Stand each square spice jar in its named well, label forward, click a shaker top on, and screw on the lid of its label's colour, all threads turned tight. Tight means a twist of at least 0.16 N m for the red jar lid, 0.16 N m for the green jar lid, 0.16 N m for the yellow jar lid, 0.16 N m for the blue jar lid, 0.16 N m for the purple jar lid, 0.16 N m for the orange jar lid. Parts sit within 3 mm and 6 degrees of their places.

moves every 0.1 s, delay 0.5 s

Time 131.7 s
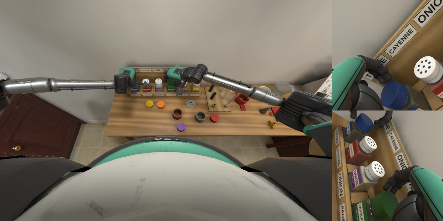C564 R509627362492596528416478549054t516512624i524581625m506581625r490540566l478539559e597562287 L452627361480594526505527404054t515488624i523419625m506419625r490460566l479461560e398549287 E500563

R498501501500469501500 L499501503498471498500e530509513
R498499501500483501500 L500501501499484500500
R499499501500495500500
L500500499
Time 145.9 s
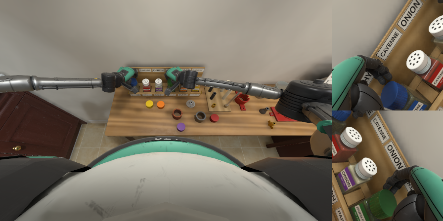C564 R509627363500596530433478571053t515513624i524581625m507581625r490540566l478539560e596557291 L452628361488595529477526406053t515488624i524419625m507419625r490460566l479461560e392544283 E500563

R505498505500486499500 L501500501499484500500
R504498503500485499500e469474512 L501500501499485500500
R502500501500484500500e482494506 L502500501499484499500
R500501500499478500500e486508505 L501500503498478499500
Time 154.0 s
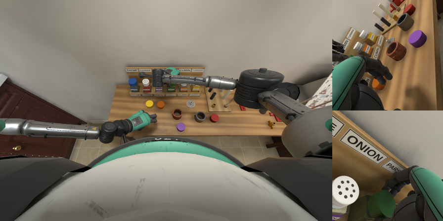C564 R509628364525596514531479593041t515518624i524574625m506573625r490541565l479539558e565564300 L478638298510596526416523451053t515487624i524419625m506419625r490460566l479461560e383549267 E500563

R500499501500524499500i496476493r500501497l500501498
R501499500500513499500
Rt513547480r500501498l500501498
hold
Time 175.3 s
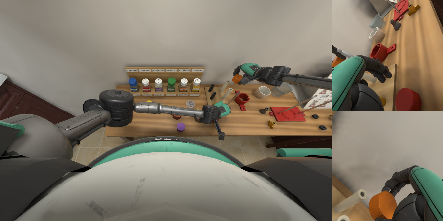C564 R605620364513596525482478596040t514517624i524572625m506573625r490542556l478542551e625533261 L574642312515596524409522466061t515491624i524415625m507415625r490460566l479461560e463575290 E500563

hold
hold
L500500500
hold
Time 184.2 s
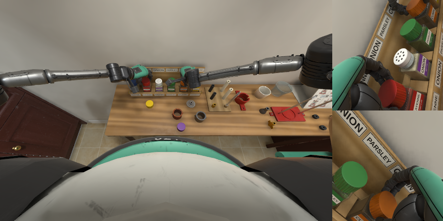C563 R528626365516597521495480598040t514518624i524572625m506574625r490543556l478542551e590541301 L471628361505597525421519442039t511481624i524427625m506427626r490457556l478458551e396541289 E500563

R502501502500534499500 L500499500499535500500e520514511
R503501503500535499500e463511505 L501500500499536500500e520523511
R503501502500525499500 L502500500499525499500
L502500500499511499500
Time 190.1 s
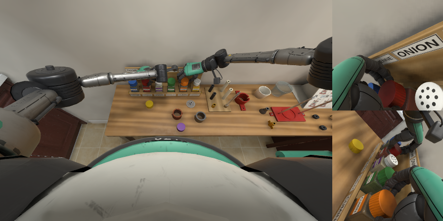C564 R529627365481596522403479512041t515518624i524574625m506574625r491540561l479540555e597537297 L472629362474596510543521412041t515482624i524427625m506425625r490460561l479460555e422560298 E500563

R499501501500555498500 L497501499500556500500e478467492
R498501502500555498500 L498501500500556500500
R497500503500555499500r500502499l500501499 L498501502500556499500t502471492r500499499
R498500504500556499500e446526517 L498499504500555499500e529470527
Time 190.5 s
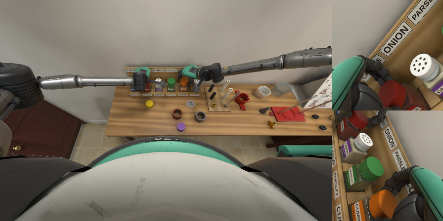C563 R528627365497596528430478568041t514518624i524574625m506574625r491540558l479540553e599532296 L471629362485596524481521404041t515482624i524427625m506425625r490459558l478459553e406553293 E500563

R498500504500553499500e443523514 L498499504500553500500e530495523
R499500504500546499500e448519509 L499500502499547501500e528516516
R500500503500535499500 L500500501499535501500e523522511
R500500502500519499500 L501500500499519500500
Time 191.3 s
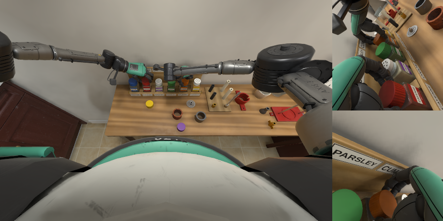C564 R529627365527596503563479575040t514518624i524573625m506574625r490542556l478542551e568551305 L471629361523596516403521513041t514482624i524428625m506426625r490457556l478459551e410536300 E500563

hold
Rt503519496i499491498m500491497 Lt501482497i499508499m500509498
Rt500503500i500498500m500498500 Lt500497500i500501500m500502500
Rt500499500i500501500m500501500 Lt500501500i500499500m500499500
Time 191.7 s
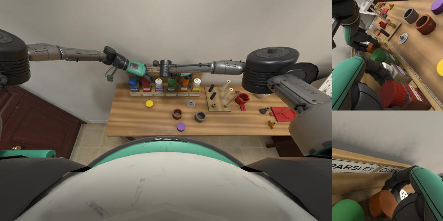C564 R529627365528596502567479571040t514518624i524573625m506574625r490542556l478542551e565552305 L471629361524596515404522518041t514482624i524428625m506426625r490457556l478459551e412538300 E500563

Rt500499500i500502500m500502500 Lt500501500i500499500m500498500
Rt500499500i500502500m500502500 Lt500501500i500498500m500498500
Rt500499500i500503500m500503500 Lt500501500i500497500m500497500
Rt501495500i500505500m500506500r500499502l500499502 Lt500504500i500494500m500495500r500501502l500501501
Rm500505500r500499504l500499503 Lm500496500r500501504l500501503
Ri499503500r500497505l501498506 Lt500502500m500498500r500503505l501503504
Rt500501500r500499506l500500504 Lr500501506l501501505
R500499499501495500500t500502500l500500502 L500499500500494500500t500499500
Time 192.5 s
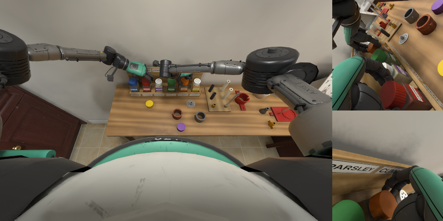C564 R529627365528596502567479571046t514515624i524576625m506576626r490542556l478542551e565552305 L471629361524596515404522518046t515485624i524426625m506424625r490457556l478459551e412538300 E500563

R499497498502481499500r500501503l500500502 L499498499500481500500r500499503l500500503
R500497496503467499500r500500502 L499497498501467500500r500500502
R501497495504456499500r500500502e546480494 L500496497501456499500r500500502l500500502
R502499494503450499500l500500502e552476489 L502497496501450498500
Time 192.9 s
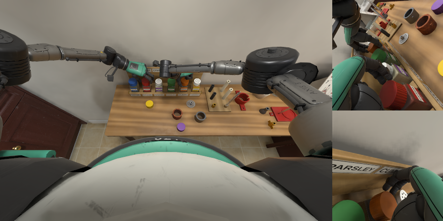C564 R529627365528596502567479571055t515511625i524580625m506581626r490541560l478540554e565552305 L471629361525596515404522518054t515489624i524420625m506419625r490459560l478460554e412538300 E500563

R503499495502446500500e553473484 L503498497501446498500
R503500497499444501500m501500500e550474480 L503500497501444498500
R504500499497443501500l501499501 L503500498503443498500e505529498
R503500500496443500500 L503501499504443498500
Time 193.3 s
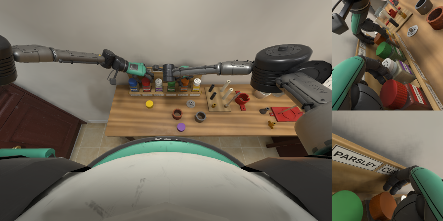C564 R528626365528595511548476584054t515512625i523581625m506581626r490541564l478540557e573550304 L471629361520596520402521495053t515488624i524420625m506419625r490459564l479461558e405535296 E500563

R504499501497443500500 L505499501504443498500e537531519
R504499502498444500500 L505500501502443499500e549530523
R505500502499445500500 L504500503499445500500e556527522
R503500503500449500500 L503501503497449499500e556523517
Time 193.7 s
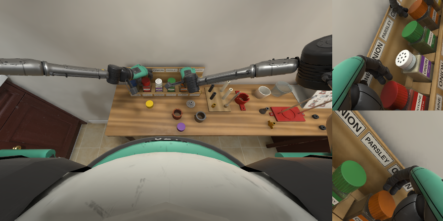C563 R528626365514594530480473594054t515512625i523581625m506581626r490540566l478540559e593540300 L471628361503596529431523431053t515488624i524420625m506419625r490459566l478461559e397537291 E500563

R501501503500455501500 L501502504496455499500
R499501502499465501500 L500502503497465499500
R499500501499480500500 L500501501498481499500
hold
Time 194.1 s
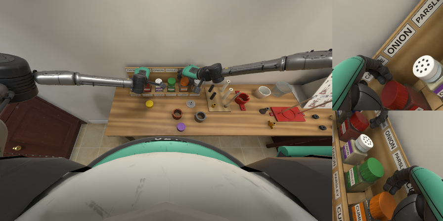C564 R529626364490596527413478544053t515512625i523581625m507581626r490540566l479539560e600534295 L471628361479595524510527404053t515488624i524420625m506419625r490459566l478461559e415552298 E500563

L500500499500499500500
hold
hold
hold
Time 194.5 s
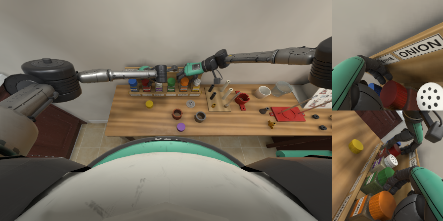C564 R529627365477596518403478494053t515512625i523581625m507581626r490540566l479539560e593539299 L471628362472596506558522422053t515488624i524420625m506419625r490459566l478461559e429557301 E500563

Rt500502500i500498500m500498500 Lt500498500i500502500m500502500
Rt500507500i500493500m500492500 Lt500493500i500507500m500507500
Rt500512500i500488500m500487500 L500499500t500488500i500512500m500512500
Rt500499500i500488500m500487500 Lt500488500i500512500m500512500
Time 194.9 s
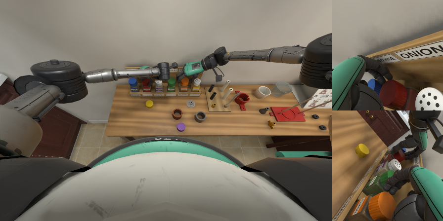C564 R528627365477596516403478488053t515512625i523581625m507581626r490540566l479539560e591540300 L471629362472596504563521425053t515488624i524420625m506419625r490459566l478461559e431558301 E500563

Rt500503499i500500499m500499499 Lt500497499i499501499m500501499
Rt501517497i499498499m500497497r500500498l500500498 Lt501485497i498505498m500504497r500500498l500500499
Rt502531493i499495498m499494496r500500497 Lt502474493i498510497m500509495r500500497l501500497
Rt503531493i499489498m499488496l501500497 Lt503470492i498513497m500513496
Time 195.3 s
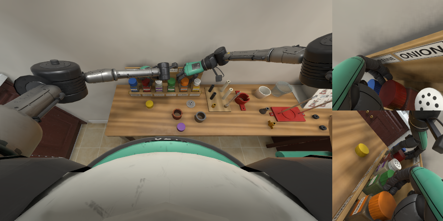C564 R528627365477596516403479488046t515515625i523576625m507576626r490540566l479539560e591540300 L471629362472596504563521425046t515484625i524424626m506423626r490459566l478461559e431558301 E500563

R500499500500501501500t503529492i499485497m499484495r500500497l501501497 L500499500500501501500t503471492i498516497m500514496r500500497
R500499499500512500500r500500497 L500499499501512501500m500515496r499500497l501500498
R500499498500527500500i498485497r500500497l500500498 L500499498501527500500l500500498e470489497
R499499497500541500500r500500497l500500498 L498500497500541500500m499514496r500500497l500500498
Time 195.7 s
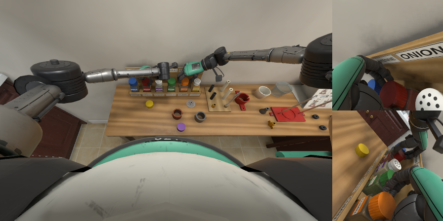C564 R529627365477596516403479488042t515517624i524574625m507574625r490540565l479539559e591540300 L471629362472596504563521425042t515483624i524426625m506425625r490459565l478461559e431558301 E500563

R497500498500550500500 L497500497500550501500l500500498
R496499499501554499500r500501497l500501498 L497500497500554501500r500499497l500499498e445475481
R496499500501555499500e498496502 L497500498500556500500
R497500501500555499500e490511506 L496500499500556500500
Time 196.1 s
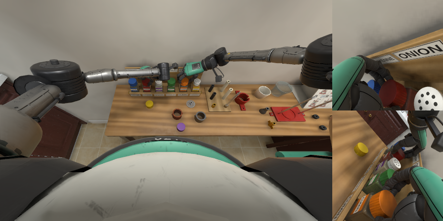C564 R529627365478596517403478493040t515519624i524574625m506574625r490540562l479540556e592539299 L472629362472596506558522422041t515482624i524426625m506426625r490459562l479461556e429558301 E500563

R498501500500555499500r499501499l500501498 L496501500500556500500t502471492r500499498l500499499
R498500501500555499500e467522517 L497500500500556500500
R498500503500555499500 L498500501500556500500
R498500504500556498500t502529492r500501499l500501499e447524519 L498500502500556500500
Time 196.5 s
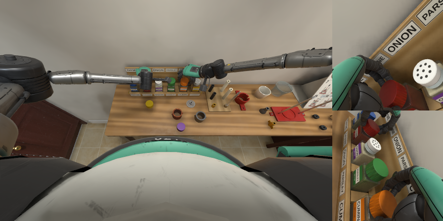C563 R528627365495596528424478561040t515518624i524573625m506574625r490541558l479540553e599533296 L471629362482596523491521403041t515482624i523426625m505426625r490459558l479460553e405547294 E500563

R498500504500555498500e443525515 L498499503500555500500e526491521
R498500504500550498500e446522510 L499499502500550500500
R500500504500542499500e453519505 L500501500499542500500e527521515
R500499502501527499500 L501500500499527500500
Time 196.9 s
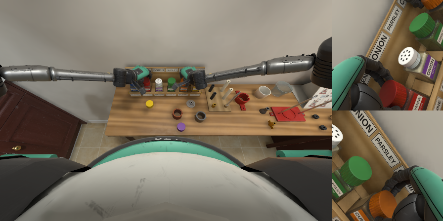C564 R529627365513596525478479595040t515518624i524573625m505573625r490542557l478541551e593539300 L471629361500596528432521430040t515482624i523426625m505426625r490458556l478459552e398539290 E500563

L501500499499512500500
hold
R501499501500500499500
hold
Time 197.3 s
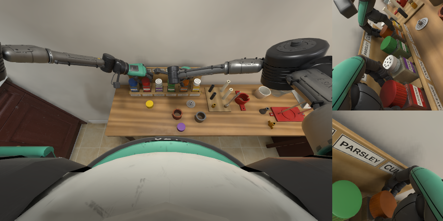C564 R529627365527596506555479581040t514518624i524573625m505573625r490542556l478542551e569550305 L471629361521596520402522502040t515482624i523426625m505426625r490458556l478459552e409536299 E500563

hold
Rt503525494i498488497m501488496r500501500 L501499500t501475494i499513497m501511496r500499500l500499499
Rt501511498i499495499m500495498 Lt500489498i500505499m500505498
Rt500499500i500501500m499500500r500499500 Lt500501500i500499500m499500500r500501500l500500501
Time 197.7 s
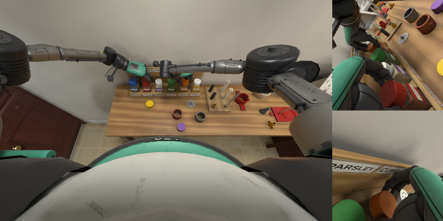C564 R529627365528596502567479571040t514518624i524573625m505573625r490542556l478542551e565551306 L471629361524596515404522518040t515482624i523426625m505426625r490458556l478459552e411538300 E500563

Rm499501500r500499500 Lt500501500m499499500r500501500l500501501
Rt500499500i500502500m500502500 Lt500501500i499498500m500498500
Rt500499500i500503500m500503500 L500500500t500501500i500497500m500497500
Rt500497500i500505500m500505500 Lt500503500i500495500m500495500
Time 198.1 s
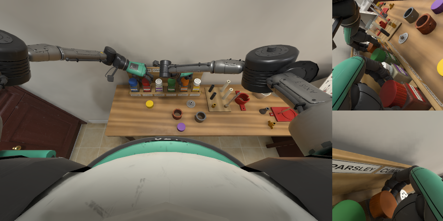C564 R529627365528596502567479571040t514518624i524573625m506574625r490543556l478542551e565551306 L471629361524596515404522518041t515482624i524426625m505426625r490458556l478459551e412538300 E500563

Rt501496500i500505500m500505500r500499502l500499501 Lt500504500i500495500m501495500r500502503l501501504
R500500499i500504500m501504500r500499506l501498505 Lr500501506l501501503
Rt501500500r500499505l501497505 Lt500501500r500501505
R500500499500499500500m501500500l501498506 L500500500500499500500t500499500l500500502
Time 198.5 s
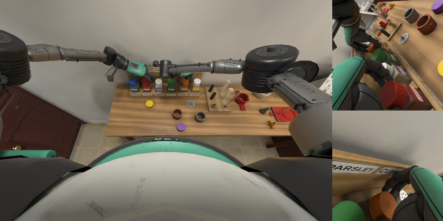C564 R529627365529596502567478571046t514514624i524575625m505576626r490542556l478542551e565551306 L471629361525596515404522518046t515485624i523424625m505424625r490458556l478459552e411538300 E500563

R499499499501488500500r500500502 L499499499500488500500r500500502
R499497497502474499500t500501500r500500502l500500503 L498497499500473500500r500500502
R500497495503461499500r500500502e541481497 L499496497500460500500r500500502l500500502
R501498494504453499500r500500502l500500502e548476493 L501496497501453499500r500500502
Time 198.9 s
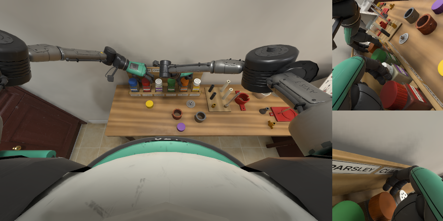C564 R529627365529596502567478571055t515511624i524580625m506581626r490541561l479540555e565551306 L471629361525596515404522518055t515489624i523419625m506419626r490460561l478460555e411538300 E500563

R503499494503448500500r500500502e553474487 L503498496501448498500r500500502
R503500496500445501500r500500502e554474481 L503498498502445498500r500500502l501501502e487512488
R504501498497443501500e552481475 L503500498502444498500
R504500499496443500500 L504500499504443498500
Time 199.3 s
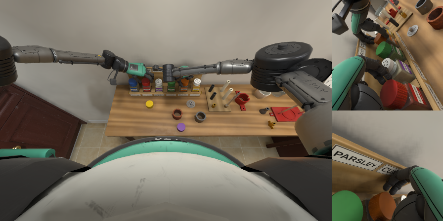C564 R528627365528595511549476584054t515512624i524580625m506581626r490541563l479539558e570550305 L470629361520596520403521494054t515488624i523419625m506419626r490460563l478460556e407536297 E500563

R504499501497443500500 L505500500504443498500e529531515
R503499502498443500500 L505500500503443499500e544530522
R504500502499444500500 L504500502501445499500e553528523
R504500503499447501500 L503501504498447500500e557526519
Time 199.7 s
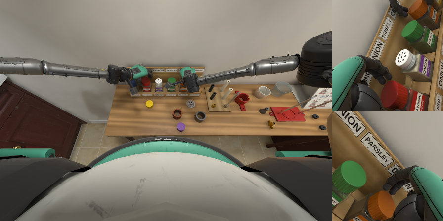C564 R528626364511595530470474592053t515512624i524581625m506580626r490541565l478539560e595538299 L471628361500595530439523424054t515488624i523419625m506419626r490460566l479461559e398538291 E500563

R503501503499452501500 L502502504496452499500e554522514
R500501503499458501500 L502502503496458499500e548517509
R499500502499473500500 L500502502498473499500
R498500500500488500500 L500501500499488500500
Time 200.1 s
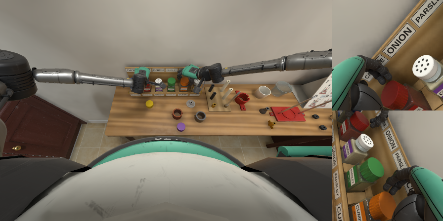C564 R528626364492596528417478552053t515512624i524581625m506580626r490541566l478539560e601533295 L471628361481595526501527404054t515488624i523419625m506419626r490460566l479461559e407547296 E500563

R499499500500498500500
hold
hold
hold
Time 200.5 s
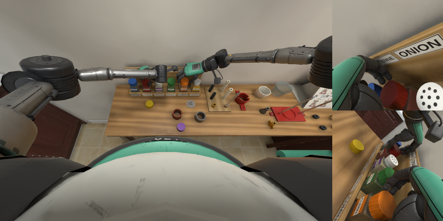C564 R529627365477596517403478490053t515512624i524581625m506580626r490541566l478539560e591539300 L471629362472596505561522424054t515488624i523419625m506419626r490460566l479461559e430556302 E500563

hold
hold
L500499500
hold
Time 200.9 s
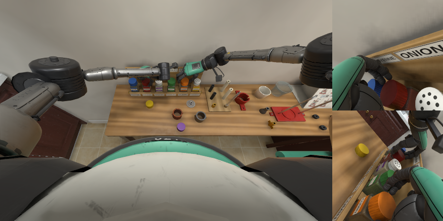C564 R528627365477596516403478488053t515512624i524581625m506580626r490541566l478539560e591539301 L471628362472596504563522425054t515488624i523419625m506419626r490460566l479461559e431557302 E500563

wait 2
Rt500505500i500495500m500495500 Lt500495500i500504500m500505500
Rt500510500i500490500m500489500 Lt500490500i500510500m500510500
Rt500512500i500488500m500487500 Lt500488500i500512500m500512500
Rt500503500i500493500m500497499 Lt500497500i500512500m501500500
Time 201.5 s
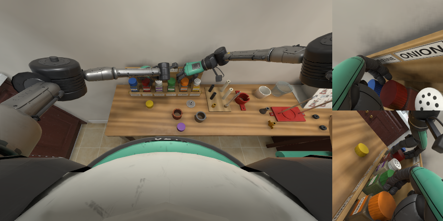C564 R528627365477596516403478488053t515512624i524581625m506580626r490541566l478539560e591539300 L471628362472596504562522425054t515488624i523419625m506419626r490460566l479461559e431556302 E500563

Rt502523495i499493498m499492496r500500498l500501498 Lt501486498i499505499m500506498r500500499l500500499
Rt504540487i498486496m499484493r500500497l501500497 Lt503467490i498512496m500514494r500500497l500500498
Rt505548481i497481494m499479491l501500497 Lt506452481i498520493m499523491l501500497
Rt505545482i497479494m500478491r500500497l501501497 Lr500500497
R499499499500505500500t505547481i497476493m500475490r500500497l501500497 L500499500500506500500t506454481i497524493m499526490r500500497l501499497
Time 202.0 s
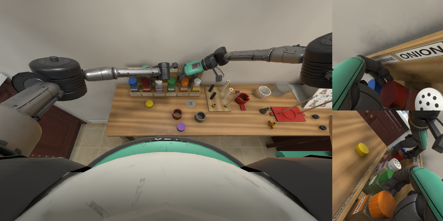C564 R529627365477596516403478488043t515515625i524573626m507573627r490541566l478539560e591539300 L471628362472596504562522425043t515484625i524426626m506425626r490460566l479461559e431556302 E500563

R499499499500519500500l500500498 L500499499500519500500
R499500498500534500500r500500497l500500498 L499500498501534500500t505454480r500500497l500500498
R498500498500546500500 L498500497501546501500m500525490r499500497l500500498e451480489
R497500498501552500500t506547480r500501497l500501498 L497500497501553501500
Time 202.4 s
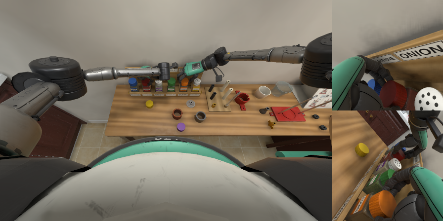C564 R529627365477596516403479488040t515519624i524573625m506574625r490541563l479539557e591539300 L471629362472596504562521425040t515481624i524427625m506425625r491460563l479461557e431556302 E500563

R497500500501555500500 L497500499500555501500r500499498l500499498e449474481
R497500501501555500500e495506503 L496501500500555500500
R497500501500555499500t507547480r499501499l500501499 L496501500500556500500
R498500501500555498500 L497500500501556500500r499499499l500499499e476476487
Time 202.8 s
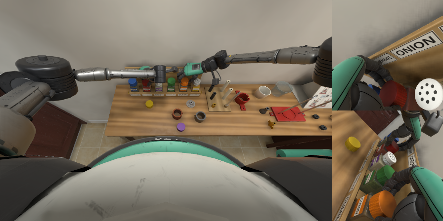C564 R529627365482596521403479512040t514519624i524573625m507574625r490541560l479540554e596536297 L472628362474596510543521412040t516481624i523427625m505426625r491460561l479460555e423554301 E500563

R498500502500555498500 L497501501501556499500
R498500504501556498500e453525519 L497500502500556499500
R498500505501556499500e446525517 L498500502500556500500t504454480r500499499
R498500505500553499500e445524512 L499500503500553500500e526504518
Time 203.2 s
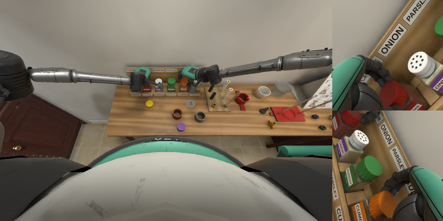C563 R528627365503596528444478580040t513519624i524572625m507574625r490542557l479541552e598535297 L471629361489596526463520409039t516481624i523427625m505426625r491459558l479459552e400542292 E500563

R500500505500546498500t510547480r500501499l500501499e449520507 L501500503500547499500
R502499503500535498500 L502500501499536499500t498453481m501523491r500498499
R503499501500519499500t515548480i496480494m497474490l500500499 L503500500500520499500t494454480i499526492
L503500498500508499500
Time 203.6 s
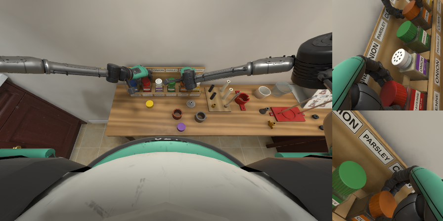C563 R529627365521596518516479596040t513519624i525572625m507574625r490542557l478541552e581545304 L471629361511596526411521460040t517481624i523427625m505426625r490459557l478459552e402532295 E500563

Rt519548479 Lt487455481
Lt486455481
Rt513531492i498489497m499484495 Lt490470491i500517496m501513495
Rt502505500i500498500m500497500 Lt498495499i500503499m500502499
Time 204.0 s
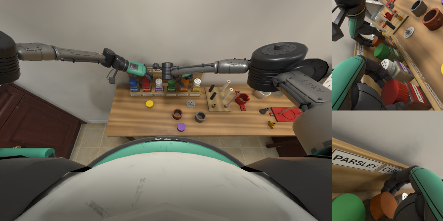C564 R528627365528596504563479575038t507519624i525570625m509574625r490543556l478542551e567550306 L471629362522596516403521511038t526480624i522425626m504428625r490458556l478459551e410536300 E500563

Rt500499500i500501500m500501500 L503501497t500501500i500499500m500499500
Rt500499500i499502500m500501500 Lt500501500i500499500m500499500
Rt501499500i499502500m500502500 Lt500501500i500498500m500498500
Rt501499500i500502500m500503500 Lt500501500i500497500m500498500
R499500500t504494499i500508500m500507499r500498502l501499502 Lt496506500i500493500m501493500r500502502l500501502
